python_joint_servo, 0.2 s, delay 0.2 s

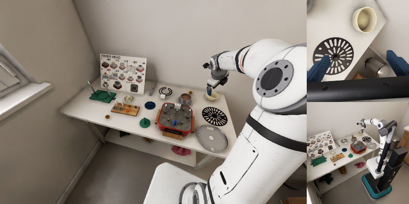R joints -10 16 99 -28 48 -30, 637 27 205, 40 -28 -87, 73 -48 49, 110. Torso joints 395. Base. Head 24 46. Camera -2 183 608, 64 28 -72, 41 -91 0
arm.servo_j([-0.182, 0.271, 1.731, -0.493, 0.829, -0.522])
arm.gripper.move(0.110)
torso.move(0.395)
base.move(0.000, 0.000, 0.000)
head.move(0.419, 0.799)

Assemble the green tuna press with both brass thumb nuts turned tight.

arm.servo_j([-0.077, 0.509, 1.495, -0.175, 0.810, -0.248])
